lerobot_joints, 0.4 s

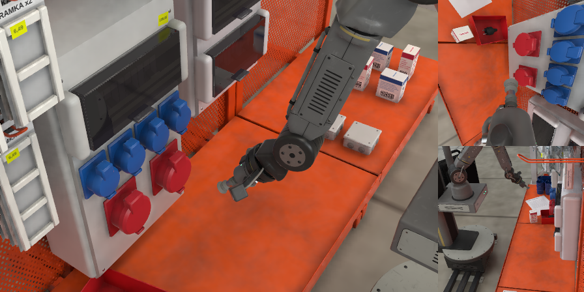R joints -33 39 0 126 22 -27 82, 493 236 405, 63 20 -75, 71 22 67, 40. Torso joints 274. Base. Camera 78 834 1164, 43 -61 -67, -81 -58 0
{"j1.pos": -32.7, "j2.pos": 38.6, "j3.pos": -0.2, "j4.pos": 125.9, "j5.pos": 21.6, "j6.pos": -27.1, "j7.pos": 82.0, "grip.pos": 100, "t1.pos": 273.8, "forward.pos": 0.0, "left.pos": 0.0, "turn_left.pos": 0.0}

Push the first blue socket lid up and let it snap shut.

{"j1.pos": -32.6, "j2.pos": 38.6, "j3.pos": -0.2, "j4.pos": 126.0, "j5.pos": 21.5, "j6.pos": -27.1, "j7.pos": 82.1, "grip.pos": 100, "t1.pos": 273.7, "forward.pos": -2.0, "left.pos": 91.3, "turn_left.pos": -0.1}
